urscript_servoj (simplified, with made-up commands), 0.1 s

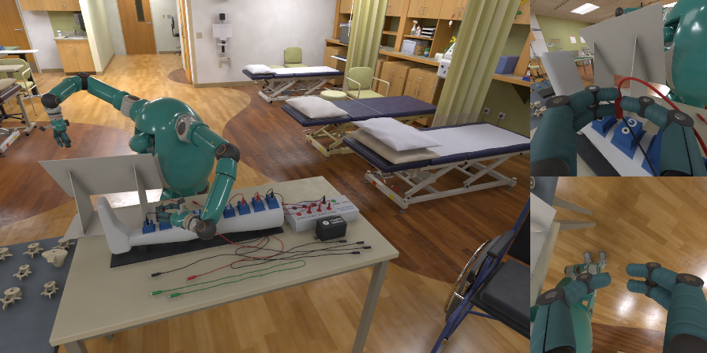R joints 115 98 -98 120 -71 83 -48, 370 -342 259, -1 2 -100, 0 -100 -2, 19, tips 0 -18 130, 12 17 131, -12 18 130. L joints 41 93 -72 71 12 100 134, 343 423 216, 7 -100 -3, -99 -7 -11, 2, tips 0 11 129, 12 -8 130, -12 -9 130. Torso joints 474. Base. Camera 865 1336 912, -69 -54 -49, -63 78 2
right: servoj([2.0022, 1.7073, -1.7037, 2.0956, -1.2418, 1.4477, -0.8371])
right: rq_move(218)
right: set_thumb([0.000, -0.018, 0.130])
right: set_index([0.012, 0.017, 0.131])
right: set_middle([-0.012, 0.018, 0.130])
left: servoj([0.7143, 1.6235, -1.2481, 1.2383, 0.2101, 1.7503, 2.3447])
left: rq_move(251)
left: set_thumb([0.000, 0.011, 0.129])
left: set_index([0.012, -0.008, 0.130])
left: set_middle([-0.012, -0.009, 0.130])
set_torso([0.474])
set_base([0.000, 0.000, 0.0000])

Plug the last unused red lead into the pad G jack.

right: servoj([2.0020, 1.7058, -1.7038, 2.0944, -1.2415, 1.4479, -0.8370])
right: rq_move(217)
right: set_thumb([0.000, -0.019, 0.130])
left: servoj([0.6845, 1.5890, -1.2603, 1.2556, 0.2295, 1.7416, 2.3426])
left: rq_move(255)
left: set_thumb([0.000, -0.006, 0.117])
left: set_index([0.012, 0.005, 0.121])
left: set_middle([-0.012, 0.006, 0.122])
set_base([0.000, 0.000, 0.0001])
